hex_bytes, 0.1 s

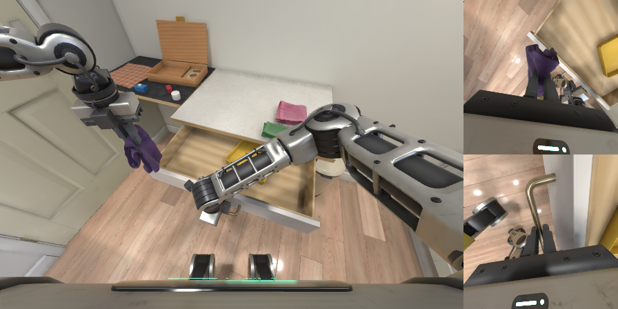R -43 540 180, 7 98 16, 33 -17 93, 10. L -265 302 286, 0 100 -1, 99 0 14, 11. Base. Head 0 52. Camera 571, 0 79 62, 100 0 0

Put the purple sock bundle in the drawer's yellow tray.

7FF7397EB8578007FEFF2800800800800800800F18800800800800800
